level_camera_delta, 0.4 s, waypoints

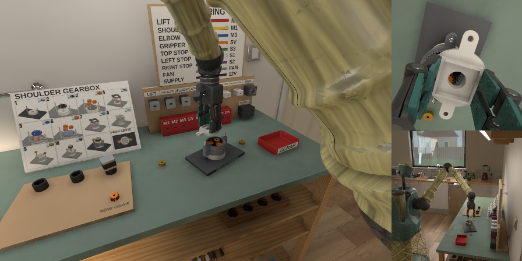R 40 301 613, 0 100 -1, -63 1 78, 48. Camera 1263, -2 47 88, 100 3 0

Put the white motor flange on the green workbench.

R397507545500500500488
